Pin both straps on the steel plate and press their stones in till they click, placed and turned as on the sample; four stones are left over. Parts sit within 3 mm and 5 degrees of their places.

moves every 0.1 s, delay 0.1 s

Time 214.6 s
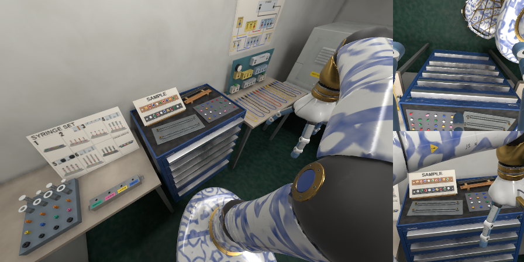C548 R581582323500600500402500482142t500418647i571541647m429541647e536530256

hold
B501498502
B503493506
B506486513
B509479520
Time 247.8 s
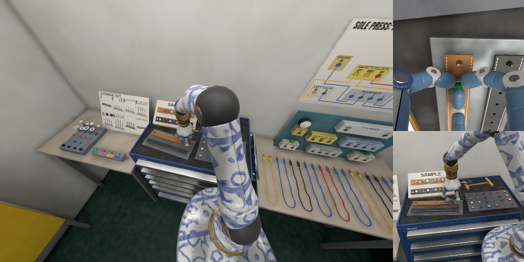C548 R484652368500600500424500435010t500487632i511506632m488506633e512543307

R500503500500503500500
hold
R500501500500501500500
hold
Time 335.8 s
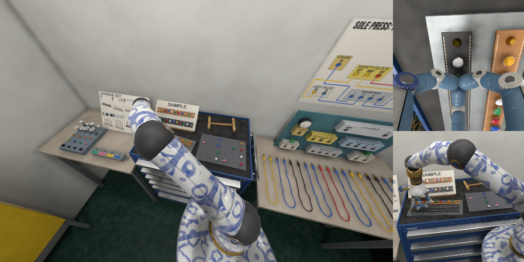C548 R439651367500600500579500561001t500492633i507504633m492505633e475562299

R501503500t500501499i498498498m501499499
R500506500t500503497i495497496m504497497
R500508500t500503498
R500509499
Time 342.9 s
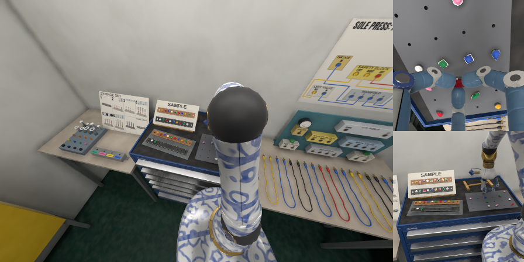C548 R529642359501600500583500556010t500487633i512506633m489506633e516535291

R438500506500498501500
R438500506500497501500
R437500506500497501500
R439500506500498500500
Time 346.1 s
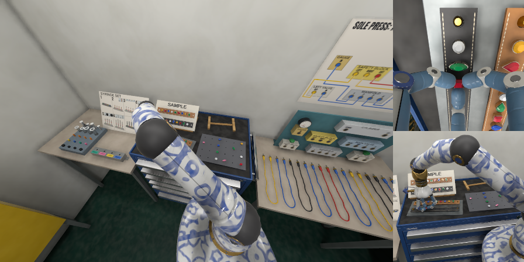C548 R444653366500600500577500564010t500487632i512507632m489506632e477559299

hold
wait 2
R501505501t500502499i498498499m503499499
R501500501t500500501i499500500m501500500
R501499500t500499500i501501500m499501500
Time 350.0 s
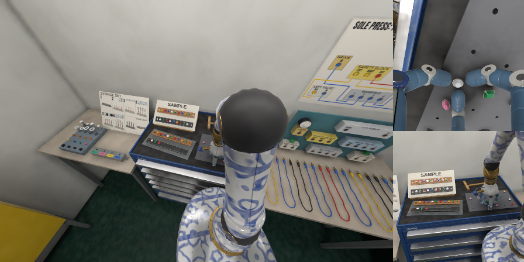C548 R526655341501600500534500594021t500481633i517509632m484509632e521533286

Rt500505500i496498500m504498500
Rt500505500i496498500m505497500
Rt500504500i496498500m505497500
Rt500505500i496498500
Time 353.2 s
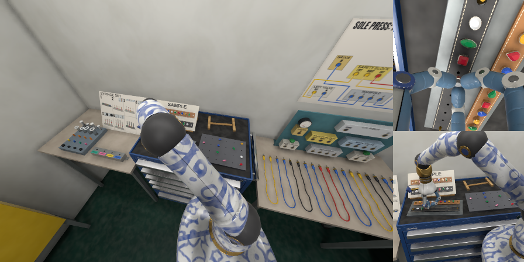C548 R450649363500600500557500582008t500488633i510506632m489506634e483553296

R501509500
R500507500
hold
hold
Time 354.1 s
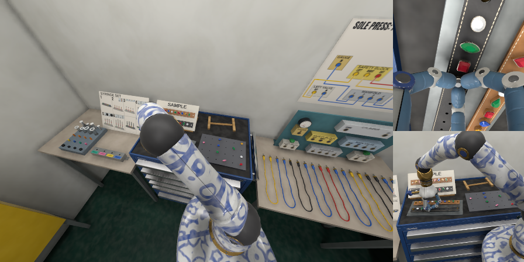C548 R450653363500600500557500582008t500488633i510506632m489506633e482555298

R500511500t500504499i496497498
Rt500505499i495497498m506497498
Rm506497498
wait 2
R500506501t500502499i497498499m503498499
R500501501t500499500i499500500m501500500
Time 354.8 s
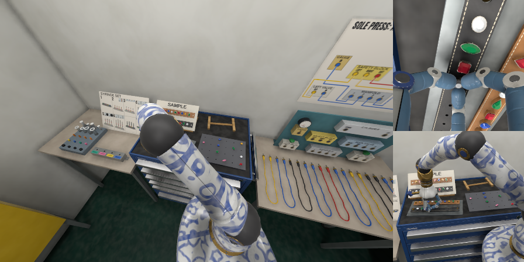C548 R450654364500600500557500582009t500488632i510507632m489506632e481555298

R500500500i501500500m499500500
R500499500t500498500i502501500m498501500
Rt500497500i503502500m497502500
R501497500t500496500i504502500m496503500
R505487501500499500500t500496500i504502500e503495496
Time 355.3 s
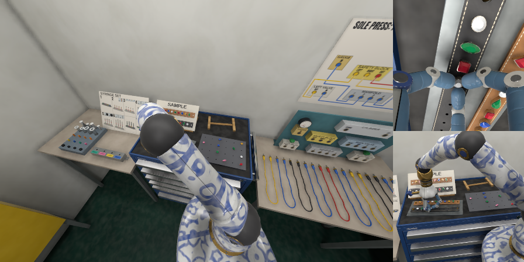C548 R450653363500600500557500582012t500486632i512507632m488507632e482555298

R512477502500496500500t500497501i503502501m497502501e509489494
R530476503500491500500i502501501e520483496
R549483506500486500500e528480499
R560491507500482500500t500499500
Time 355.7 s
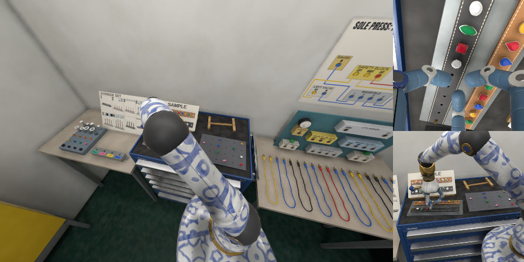C548 R459645364500600500549500587021t500482633i516509632m484509633e490548296

R563497508499480500500
R562500508499479499500
R563500508500478499500
R564500507500478499500
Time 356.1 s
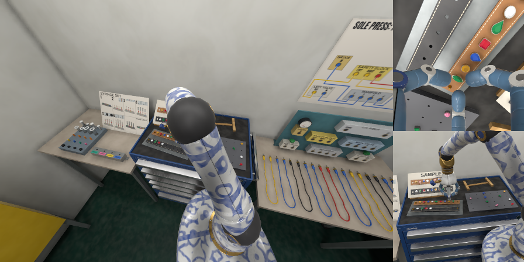C548 R482644368499600500526500597021t500481632i516509632m484509633e500543298

R564500507500479500500
R563500507500479499500
R562500507500480499500
R560502507500481499500e518501511
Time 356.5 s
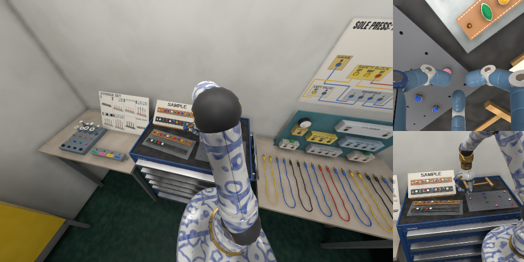C548 R508644371499600500494500600022t500481632i516509632m484509633e512540301

R555505507500484499500e515503513
R541510505500489499500e511504513
R527513503500494499500
R513510502
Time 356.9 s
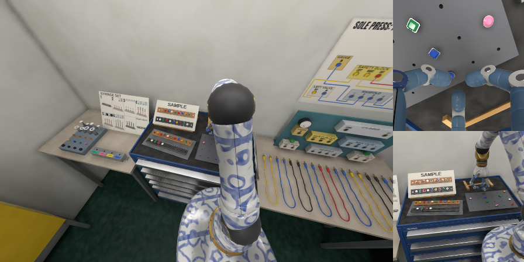C548 R531646374500600500471500596022t500481632i516509632m484509633e519541306

R504504500500499500500
R500500500
hold
R500501500
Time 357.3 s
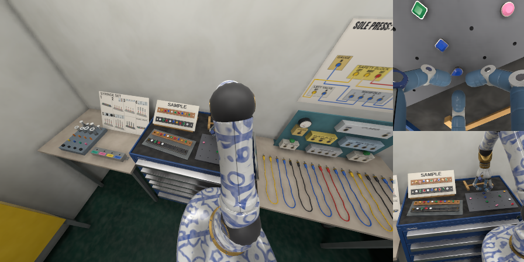C548 R534649375500600500469500595022t500481632i516509632m484509633e520542308

R500508500
R500514500
R500515500
R500512500
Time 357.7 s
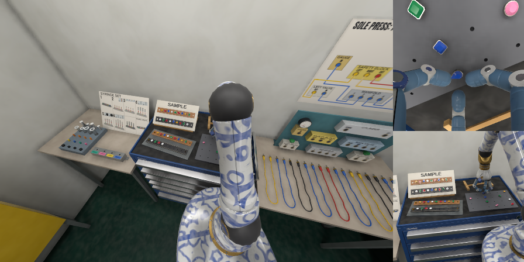C548 R534652375500600500469500595022t500481632i516509632m484509633e519543310

R500507500
R500503500
hold
hold
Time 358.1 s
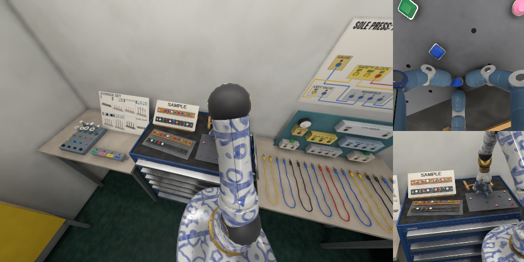C548 R534655375500600500469500595022t500481632i516509632m484509633e519544311

Rt500503500i498499500m503498500
Rt500505500i496498500m505497500
Rt500505500
Rt500504500i496497500m505497500
Rt500504500i496497500m505497500
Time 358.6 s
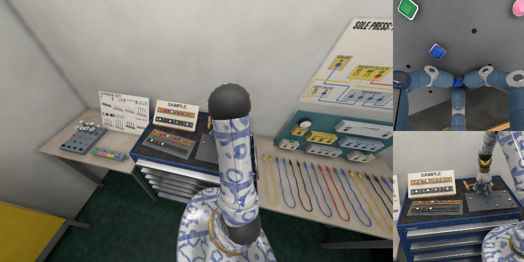C548 R534655375500600500469500595014t500485632i513508633m487507633e519544311

Rt500504500i496497500m505497500
Rt500499500i499500500m501499499
Rt500502498i497498497m504498496
R499499500500499499500t500503497i495497496m505497495
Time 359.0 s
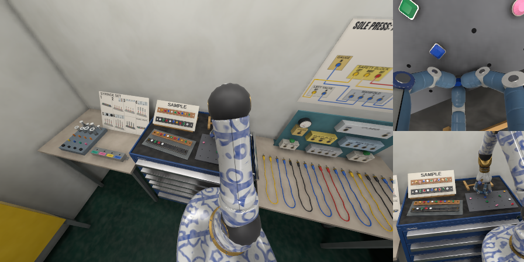C548 R534655375500600500469500595008t500487633i511506634m490506634e519544311

R498487499500498499500
R493475499500495500500
R477469496500487501500
R460470494500478500500m504497497
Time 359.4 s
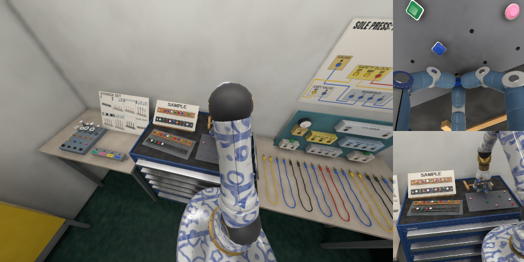C548 R533650374500600500466500594008t500487633i511506633m490505633e519542308

R446481492500472500500
R440493491499469500500
R439499491499468500500
R438500490500467500500
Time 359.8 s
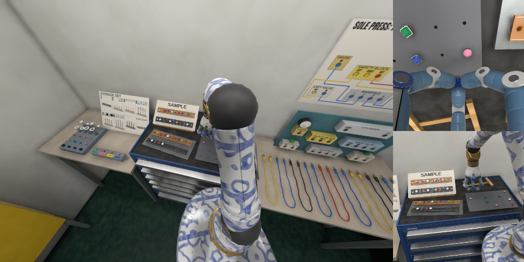C548 R512642371500600500433500574008t500487633i511506633m490505633e517538300

R438500490500466500500
R438500491499466501500e481506500
R438500491499467501500
R439501490500468501500
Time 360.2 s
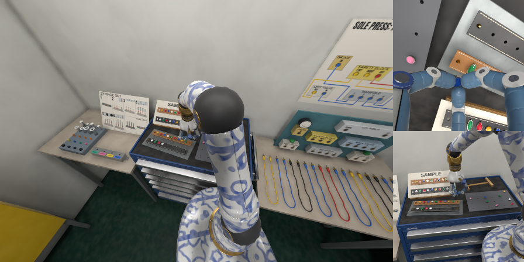C548 R486641367501600500406501533008t500487633i511506633m490505633e510540299

R442503491500472501500
R449508492500477501500
R463514494500484501500
R477516496500491501500
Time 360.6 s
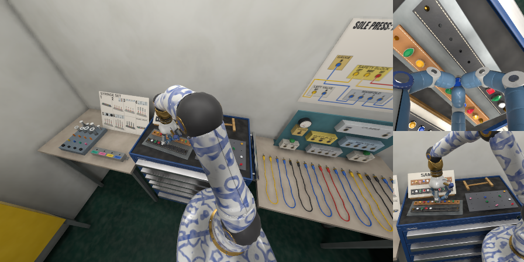C548 R461643362500600500400500492008t500487633i511506633m490505633e501544302

R490511498500496501500
hold
hold
hold
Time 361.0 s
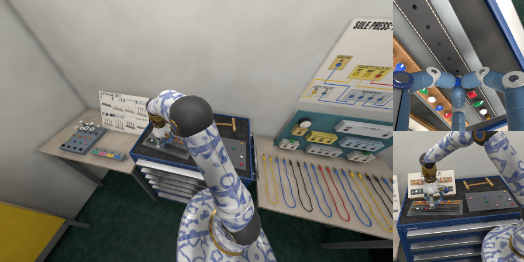C548 R455648361500600500401500483008t500487633i511506633m490505633e498547304

Rm503498498
hold
R501502500
R500506500
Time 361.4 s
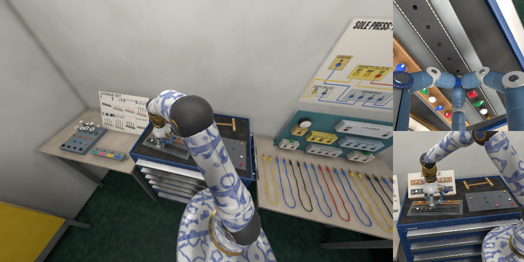C548 R455648361500600500401499483008t500487633i511506633m490505633e498547304

R500509500
R500510500501500500500
R500507500t500503498i497497497m502498499
hold
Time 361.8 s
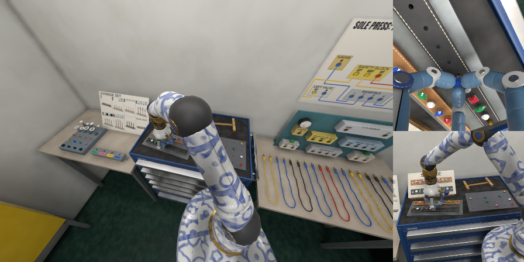C548 R455651361500600500401500483008t500487633i511506633m490505633e497548304

R500500500
hold
hold
R500504500
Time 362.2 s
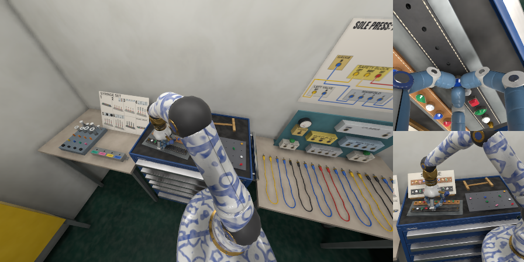C548 R455652361500600500401500483008t500487633i511505632m490505633e497548304

R500508500
R500510500
R501512500
hold
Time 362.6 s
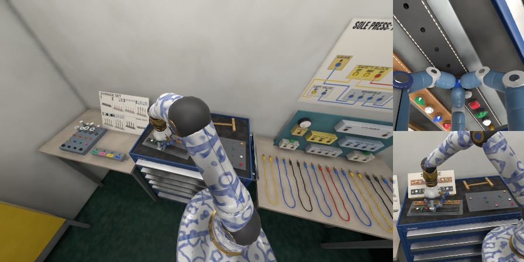C548 R455653361499600501401499483009t500487632i511505631m490505633e497548305

R500510500499500499500i495498498m505497497
Ri495498499
Rm505497498
hold
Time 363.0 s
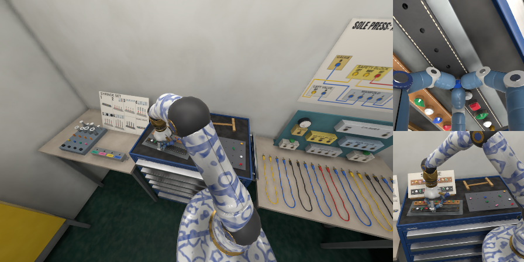C548 R455654362499600501401500483009t500487631i511506631m490506631e496548306

hold
R500505500t500502500i497499500m503498499
R500501500t500500499i499500500m501500500
R500499500t500499500i501500500m499500500
R500499500t500498500i502501500m498501500
R500498500t500497500i503502500m497502500
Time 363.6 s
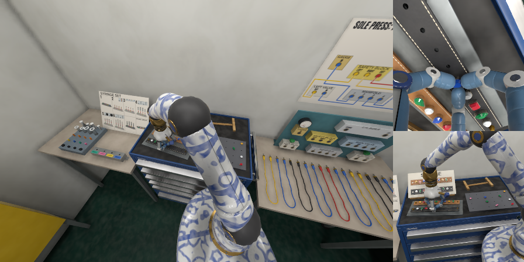C548 R455653361500600500401500483009t500487631i511506631m490506631e497548305

R501497500t500496501i504503501m495503501
R505487500500501500500
R512477500t500498501m497502501
R531476501500502500500
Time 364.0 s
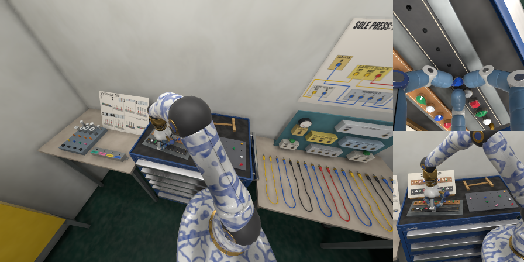C548 R456651361500600500401500484018t500483632i515508632m485508632e498547304

R549483502500503500500t500499501i501501501
R559491502500504500500
R563497502499504500500e524487491
R563500502499504499500
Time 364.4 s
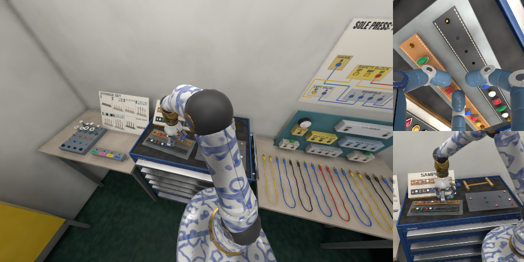C548 R474643362499600501401500487021t500481633i516509632m484509632e508540300

R562500502499504499500
R563500502500505499500
R564500502500505499500
R563500502500505499500
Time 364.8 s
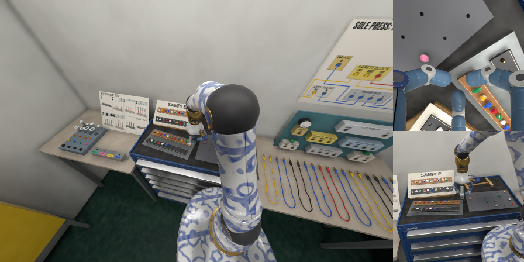C548 R501644363499600500400500494021t500481633i516509633m484509632e518537297

R562500503500505500500
R562500502500504500500
R562499502500504499500
R562500502499505499500
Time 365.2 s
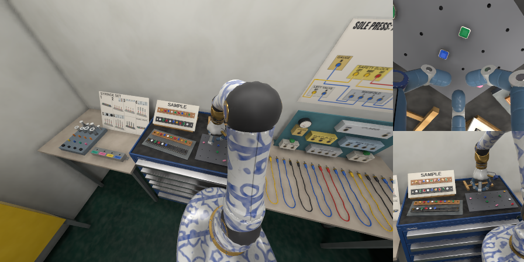C548 R527644365499600501400499500021t500481633i516509633m484509632e526535297

R562500503499505499500
R559502502500504499500
R555505502e512507514
R541510501500502499500
